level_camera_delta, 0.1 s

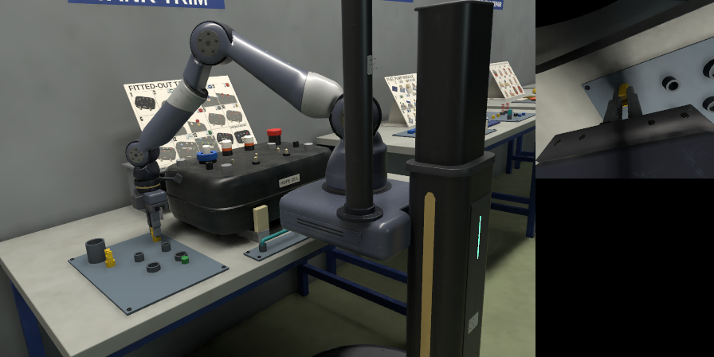R -339 418 1069, 0 100 0, 63 0 -78, 11. Base. Camera 447, -2 26 96, 100 7 0

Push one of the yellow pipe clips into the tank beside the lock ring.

R500492500500500500489 B500500500
